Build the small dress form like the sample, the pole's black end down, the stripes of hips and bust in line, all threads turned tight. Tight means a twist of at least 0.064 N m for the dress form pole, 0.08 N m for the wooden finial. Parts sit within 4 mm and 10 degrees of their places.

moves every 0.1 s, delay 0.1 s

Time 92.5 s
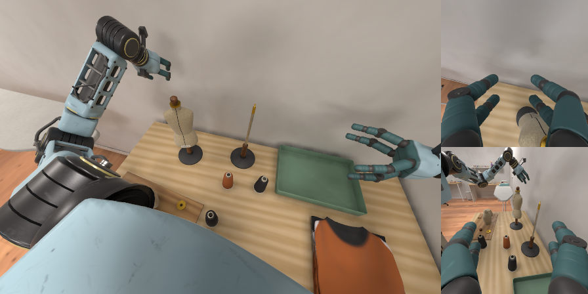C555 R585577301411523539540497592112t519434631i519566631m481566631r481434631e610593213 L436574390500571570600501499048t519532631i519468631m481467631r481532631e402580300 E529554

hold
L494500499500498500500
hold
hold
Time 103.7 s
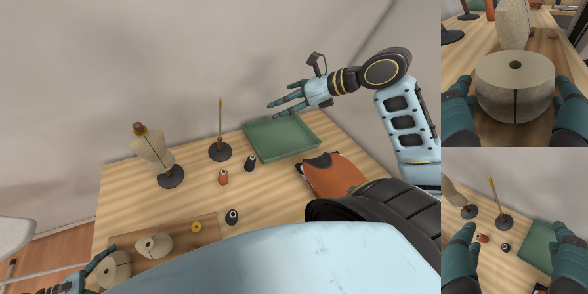C555 R552577349446570546565500576112t519434631i519566631m481566631r481434631e615581270 L405673233579547540545500411112t519569630i519429629m481430629r481570629e413600179 E481555

Lt500496501i500507502m500506502r500494502
Lt500494500i500505501m500504501r500495501
Lt500494500i500506500m500506500r500494500
Lt500500501i500505500m500501500r500499500
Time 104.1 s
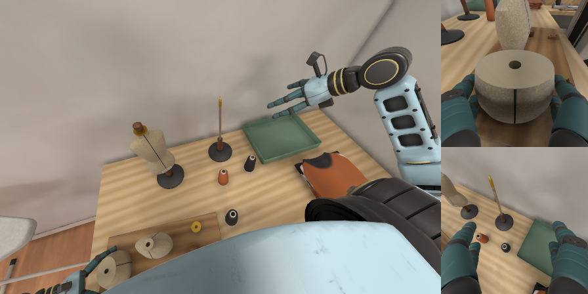C555 R552577349446570546565500576112t519434631i519566631m481566631r481434631e615581270 L405673233579547540545500411109t519561631i519436631m481435631r481564631e413600179 E481555

Lt500497502i500507503m500508503r500493503
Lt500491502i500513504m500515504r500486504
Lt500486503i500518505m500520505r500480505
hold
L500496499m500520504r500481504
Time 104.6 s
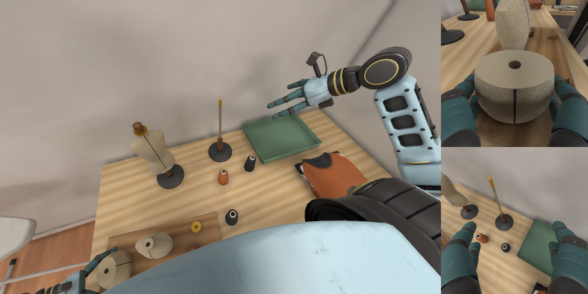C555 R552577349446570546565500576112t519434631i519566631m481566631r481434631e615581270 L405672233579547540545500411106t519560632i519438632m481437631r481562632e413600179 E481555

L500489499
L500482499
L500477500
L500475499
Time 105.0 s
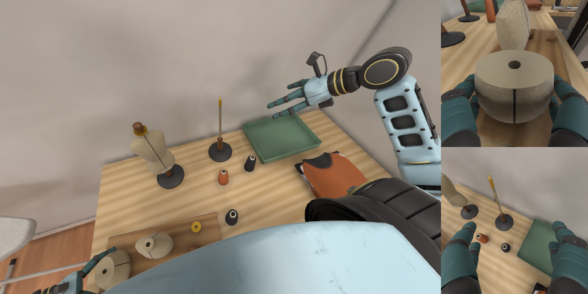C555 R552577349446570546565500576112t519434631i519566631m481566631r481434631e615581270 L405668233579547539545500411106t519560632i519438632m481437631r481562632e413598176 E481555

L500475500
L500480500
hold
hold
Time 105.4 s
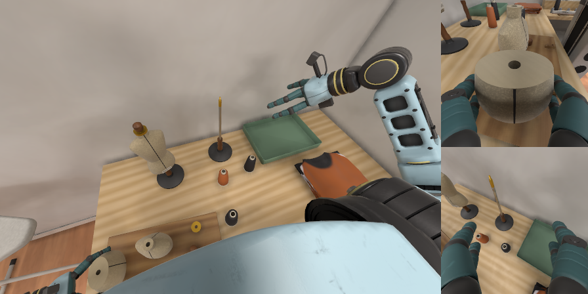C555 R552577349446570546565500576112t519434631i519566631m481566631r481434631e615581270 L405662233579547539545500411106t519560632i519438632m481437631r481562632e414595173 E481555

hold
hold
hold
L499490510500499500500
L498479521501497500500e497496498
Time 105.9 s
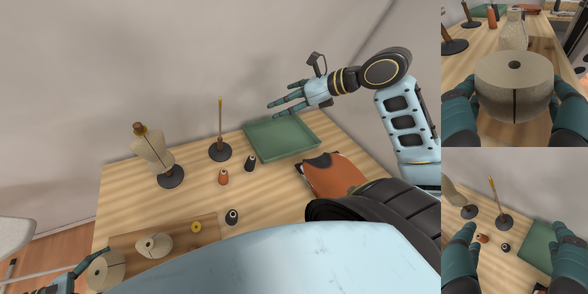C555 R552577349446570546565500576112t519434631i519566631m481566631r481434631e615581270 L405661233579547540545500411106t519560632i519438632m481437631r481562632e414595173 E481555

L496465535501495500500
L495456544501493499500
L494449550500493499500
L494446551500492499500
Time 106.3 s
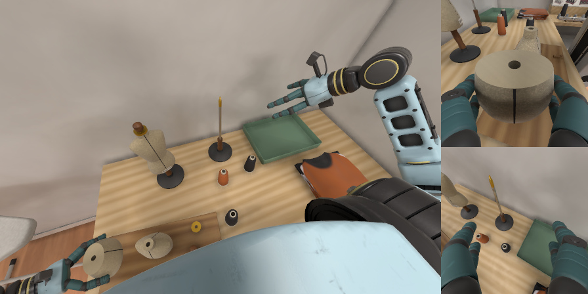C555 R552577349446570546565500576112t519434631i519566631m481566631r481434631e615581270 L403649247576547545550500414106t519560632i519438632m481437631r481562632e412594173 E481555

L495444551501493499500
L496444550501493499500
L496443550501494499500
L497442550501494499500e479495515
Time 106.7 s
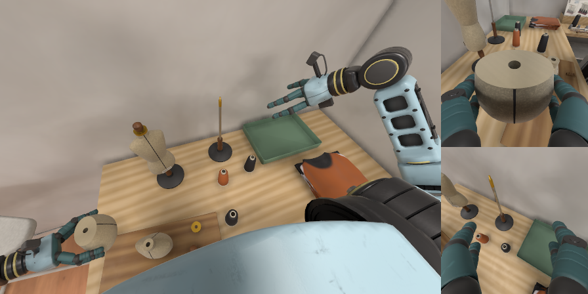C555 R552577349446570546565500576112t519434631i519566631m481566631r481434631e615581270 L402633261573547549556500417106t519560632i519438632m481437631r481562632e409593175 E481555

L498441549501494500500
L500441548501494500500
L502441548501494499500
L503441548501494499500
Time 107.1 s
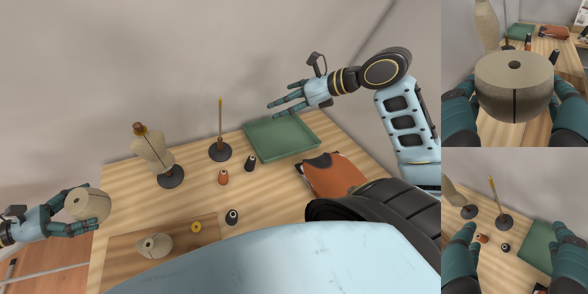C555 R552577349446570546565500576112t519434631i519566631m481566631r481434631e615581270 L401615277570547554561500421106t519560632i519438632m481437631r481562632e402591180 E481555

L505441548501494499500
L508441548501494500500e469479528
L511442547501494500500e469473529
L514442547502494500500e469467531
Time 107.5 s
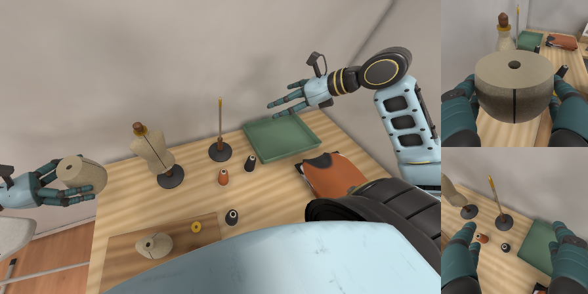C555 R552577349446570546565500576112t519434631i519566631m481566631r481434631e615581270 L402596293567546558565500424106t519560632i519438632m481437631r481562632e392587189 E481555

L517444548502493499500
L521446549501493499500
L525449549501492499500
L528452548501492500500e486480547
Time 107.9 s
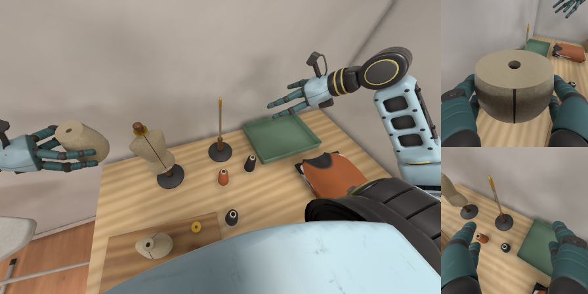C555 R552577349446570546565500576112t519434631i519566631m481566631r481434631e615581270 L410577311563546562570499429106t519560632i519438632m481437631r481562632e380572203 E481555

L534456548501491500500
L540459548501491500500
L548465548501491500500
L554470547501491500500
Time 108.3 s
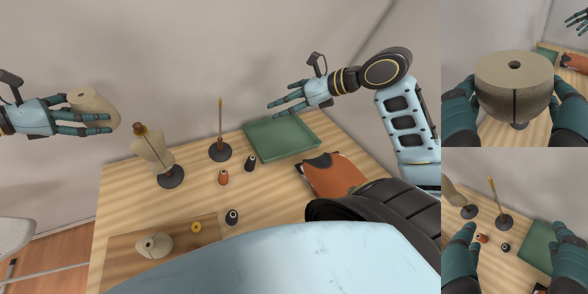C555 R552577349446571546565500576112t519434631i519566631m481566631r481434631e615581270 L421564326557546568577499436106t519560632i519438632m481437631r481562632e379572221 E481555

R501500499500500500500 L560478545501490500500
L563485542501490500500
L566492539501490500500
R500499498 L567498537501490501500
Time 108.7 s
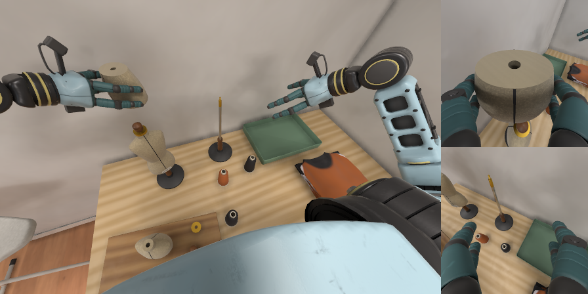C555 R552577349446571546565500576112t519434631i519566631m481566631r481434631e615581270 L439559341550546573583499444106t519560632i519438632m481437631r481562632e384573241 E481555

L568504534501489501500
L569509532501489500500
L570513529501489500500m500521504
L570517527500490500500e548505546
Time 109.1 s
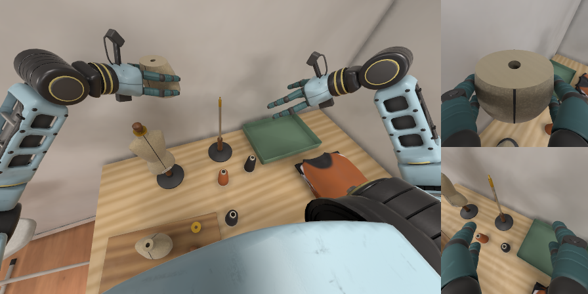C555 R552577349446571546565500576112t519434631i519566631m481566631r481434631e615581270 L461561352541546579589499454106t519560632i519438632m481437631r481562632e396574258 E481555

L570521525500490501500e551504542
L569524524500490501500e554504537
L568526522501489501500e558505533
L566527520501490500500e560506527
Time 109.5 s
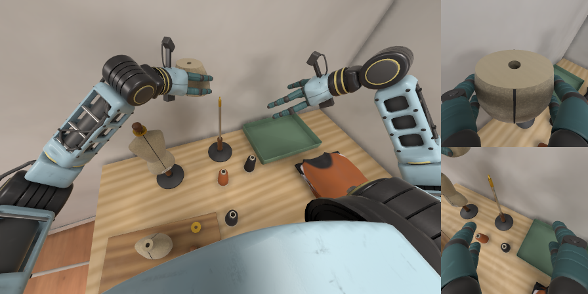C555 R552577349446571546565500576112t519434631i519566631m481566631r481434631e615581270 L479567360533547582593499463106t519560632i519438632m481437631r481562632e407575268 E481555

L558525516501491500500e555505521
L547521512501493500500e546503515
L530513507
hold
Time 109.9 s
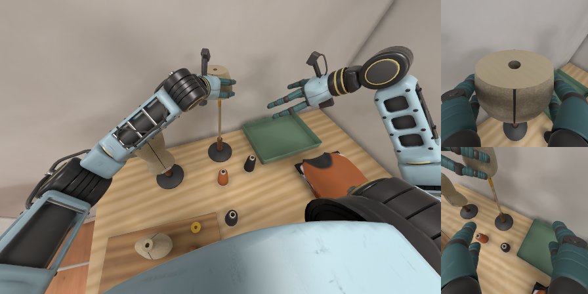C555 R552577349446571546565500576112t519434631i519566631m481566631r481434631e614581270 L498575366524547585596499473106t519560632i519438632m481437631r481562632e426576277 E481555

hold
L500501498
hold
hold
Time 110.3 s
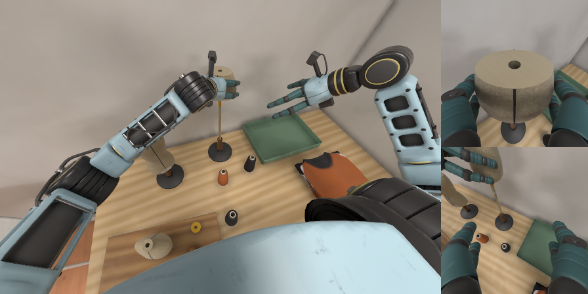C555 R552576349446571546565500576112t519434631i519566631m481566631r481434631e615581270 L499576367524547585596499473106t519560632i519438632m481437631r481562632e428577277 E481555

L499504498500500501500
L498508497
L497511497
L497512497
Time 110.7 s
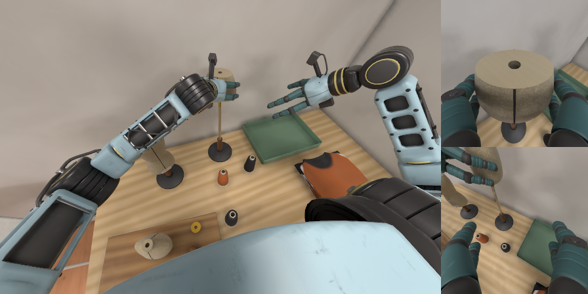C555 R552577349446571546565500576112t519434631i519566631m481566631r481434631e615581270 L499577366524547585596500473106t519560632i519438632m481437631r481562632e428577277 E481555

L498513498
L499514499
L500520499
L499528498
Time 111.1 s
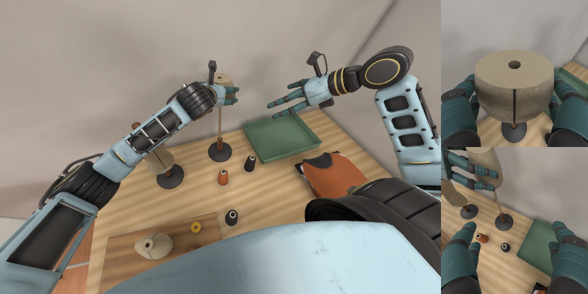C555 R552577349446571546565500576112t519434631i519566631m481566631r481434631e615581270 L499583366524547585596500473106t519560632i519438632m481437631r481562632e427580275 E481555

L499540498e500515492
L499550498500500500500e501518490
L499556498e502520488
L499560498e504522487
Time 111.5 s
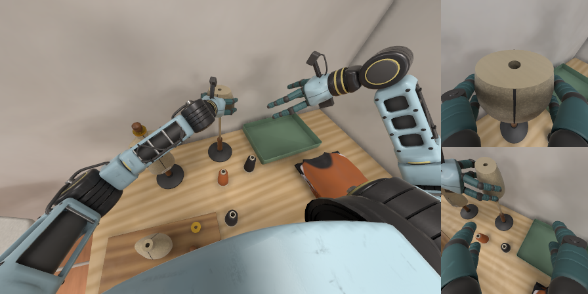C555 R552577349446571546565500576112t519434631i519566631m481566631r481434631e615581270 L499597366523547585596500473106t519560632i519438632m481437631r481562632e427586272 E481555

L499560498e506521487
L499561498e508521487
L499561498i500516503e511520487
L499561498e513519488
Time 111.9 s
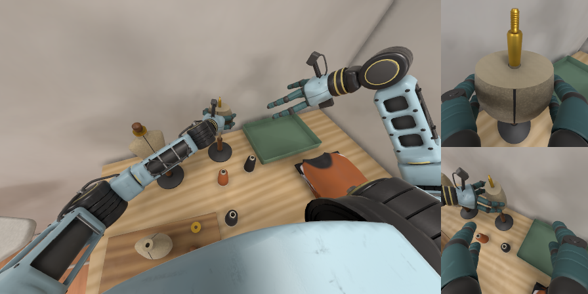C555 R552577349446571546565500576112t519434631i519566631m481566631r481434631e615581270 L499617366523547585596500473106t519560632i519438632m481437631r481562632e429593268 E481555

L500560498e515517489
L500558498e517516490
L500549498e517513492
L499538497
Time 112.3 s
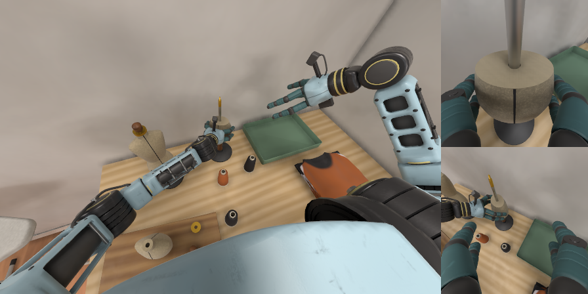C555 R552577349446571546565500576112t519434631i519566631m481566631r481434631e615581270 L499636367523547585596500473106t519560632i519439632m481437631r481562632e434598264 E481555

L500526498
L499518498
L499510498
hold
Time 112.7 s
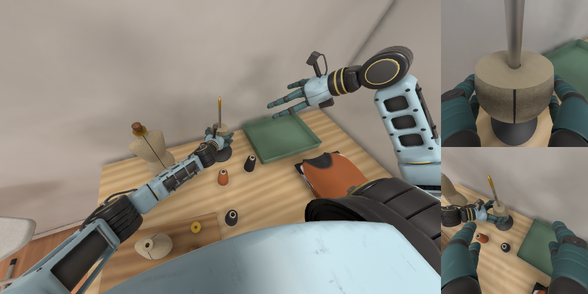C555 R552577349446571546565500576112t519434631i519566631m481566631r481434631e615581270 L499643366523547585596500473106t519560632i519439632m481437631r481562632e437600262 E481555

L499501498
hold
Lt499489502m501522504
hold
Lt500495501i500508502m500511503r500491502
Lt501500500i500499500m500499500r500499500
L499500499500499500500t500502500i500498500m500498500r500502500
Lt500504500i500496499m500496499r500504499
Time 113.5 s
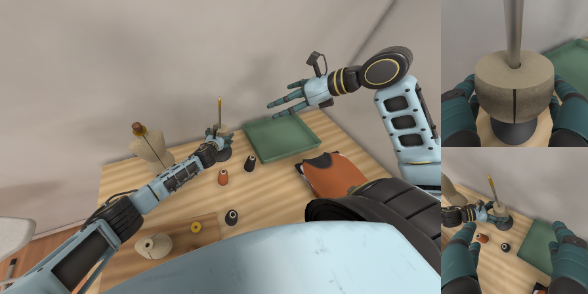C555 R552577349446571546565500576112t519434631i519566631m481566631r481434631e615581270 L499643366523547585596500473107t519561631i519438631m481436631r481563631e437600263 E481555

Lt500511496i500491496m500491495r500510495
Lt500511495i500490495m500492496r500508496
L499499499500500500500t500507497i500493497m500495497
Li500497499
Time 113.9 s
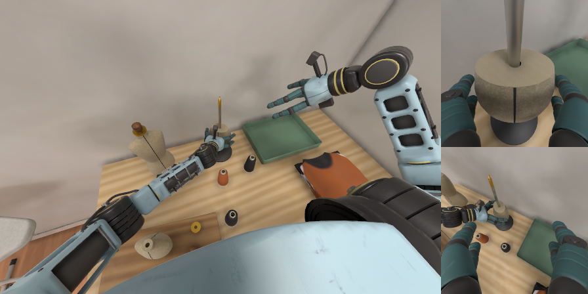C555 R552577349446571546565500576112t519434631i519566631m481566631r481434631e615581270 L499644366523547585597500474112t519571628i519430628m481429628r481571628e437600262 E481555

hold
L499498497
L497493489
L494488478
L491481467
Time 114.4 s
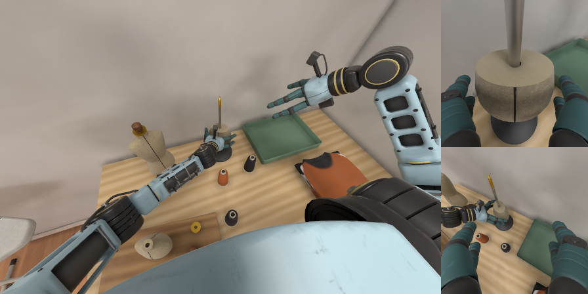C555 R552577349446571546565500576112t519434631i519566631m481566631r481434631e615581270 L499643366523547585597500474112t519573627i519427627m481427627r481573627e437601262 E481555

L488477459
L487475454
L487474454
L488477458
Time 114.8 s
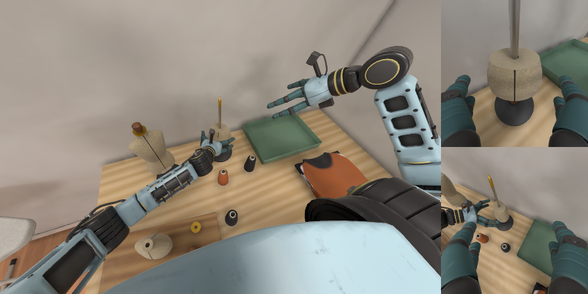C555 R552577349446570546565500576112t519434631i519566631m481566631r481434631e615581270 L495636352523547585597500474112t519573627i519427627m481427627r481573627e424605253 E481555

L490480466
L493487477
hold
hold
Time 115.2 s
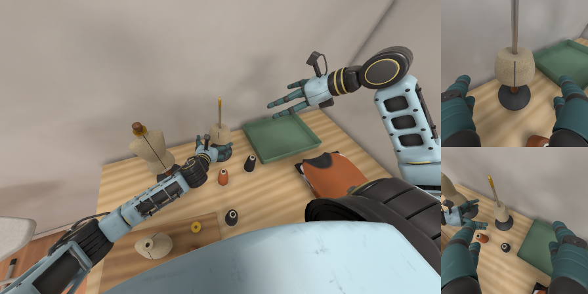C555 R552577349446570546565500576112t519434631i519566631m481566631r481434631e615581270 L493630343523547585597500474112t519573627i519427627m481427627r481573627e419606249 E481555

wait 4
L499499498
hold
L499499498
hold
hold
R490509497498499501500 L493502487e491499493
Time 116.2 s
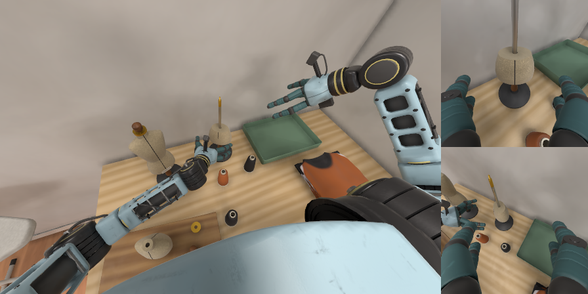C555 R552577349446571546565500576112t519434631i519566631m481566631r481434631e615581270 L492630342523547585597500474112t519573627i519427627m481427627r481573627e419606248 E481555

R479520496495498502500 L485505474500499500500e483501483
R465533493492497503500 L476510458e473502468
R455541490491496503500 L468513447499498501500e468502458
R449545486491495503500 L463515441499497501500e465499450
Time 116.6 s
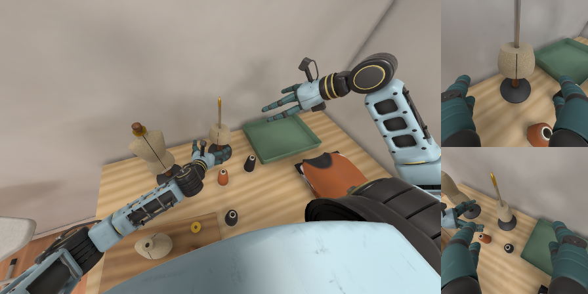C555 R545584348444572541564506577112t519434631i519566631m481566631r481434631e615580271 L487632333522547585597500475112t519573627i519427627m481427627r481573627e411606240 E481555

R447547483491494504500 L460515439499497501500
R447547480492493503500 L457514441499497501500e467491438
R447546477494492503500 L453513443499497501500e467485436
R447545472496491503500 L448511447498497501500e469477434
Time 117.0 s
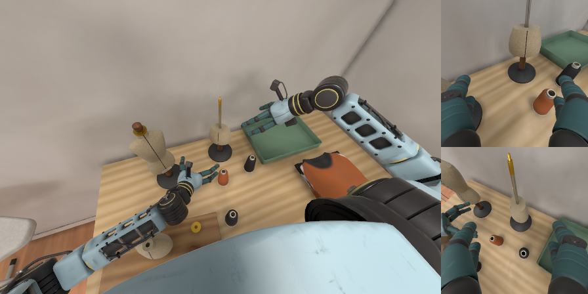C555 R528599343439573530558515580112t519434631i519566631m481566631r481434631e615576276 L475637315519549585597501478112t519573627i519427627m481427627r481573627e401604221 E481555

R448544469497490503500e487514516 L443510452497498501500e468468438
R448541465499489503500 L439507459497498501500e466457448
R448539461501488504500 L434505467496498501500
R449536457503488505500 L430501476496498501500
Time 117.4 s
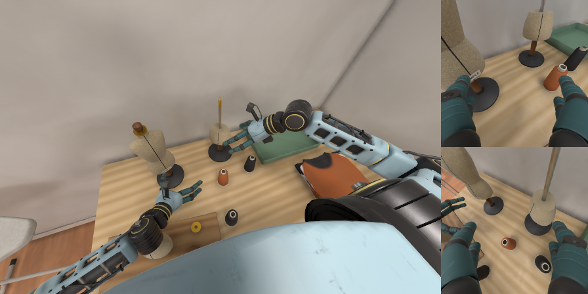C555 R514611335435573522550519584112t519434631i519566631m481566631r481434631e613579280 L460640302517551584598501480112t519573627i519427627m481427627r481573627e393596207 E481555

R451534454504487506500 L428499484495499501500
R453531450506487506500 L427496491494499502500
R456529447506487506500 L427495496493499502500
R458526444507487507500 L426493499493499502500
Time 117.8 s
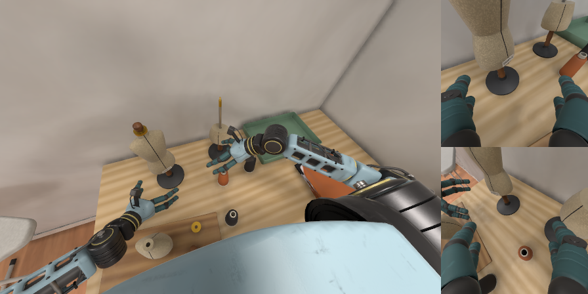C555 R498623321429568516537518591112t519434631i519566631m481566631r481434631e606591278 L438640295516556582598500481112t519573627i519427627m481427627r481573627e383577199 E481555

R460524441507487507500 L426493501493499501500
R463521438507487507500 L426493501493500501500
R466518437507487507500 L427493501493500501500
R470515437506488506500 L429493500493500502500
